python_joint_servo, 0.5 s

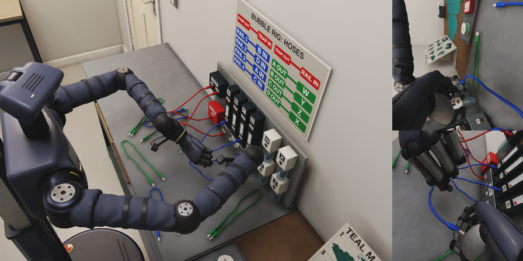R joints 84 33 -84 57 109 -80 -49, 621 -205 98, -21 -15 -97, 26 94 -21, 0, tips 19 36 106, 19 55 108, 7 45 62, -10 43 56, -22 41 51. L joints 86 17 -91 100 44 -44 -9, 572 -117 155, 73 -5 -68, 8 100 0, 12, tips 15 -28 124, 15 -65 125, 7 -44 74, -10 -40 66, -21 -39 60. Torso joints 675. Base. Camera 170 -858 1157, 30 64 -71, 90 -43 0
right.servo_j([1.469, 0.570, -1.460, 0.996, 1.898, -1.396, -0.856])
right.gripper.move(0.000)
right.move_thumb(0.019, 0.036, 0.106)
right.move_index(0.019, 0.055, 0.108)
right.move_middle(0.007, 0.045, 0.062)
right.move_ring(-0.010, 0.043, 0.056)
right.move_little(-0.022, 0.041, 0.051)
left.servo_j([1.493, 0.297, -1.591, 1.745, 0.774, -0.770, -0.166])
left.gripper.move(0.012)
left.move_thumb(0.015, -0.028, 0.124)
left.move_index(0.015, -0.065, 0.125)
left.move_middle(0.007, -0.044, 0.074)
left.move_ring(-0.010, -0.040, 0.066)
left.move_little(-0.021, -0.039, 0.060)
torso.move(0.675)
base.move(0.000, 0.000, 0.000)

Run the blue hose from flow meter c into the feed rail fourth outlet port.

right.servo_j([1.380, 0.474, -1.399, 0.967, 1.986, -1.366, -1.050])
right.move_thumb(0.021, 0.050, 0.099)
right.move_index(0.022, 0.041, 0.098)
right.move_ring(-0.011, 0.042, 0.056)
right.move_little(-0.021, 0.041, 0.052)
left.servo_j([1.385, 0.333, -1.593, 1.832, 0.574, -0.855, -0.028])
left.move_middle(0.007, -0.044, 0.075)
base.move(0.000, 0.000, -0.001)
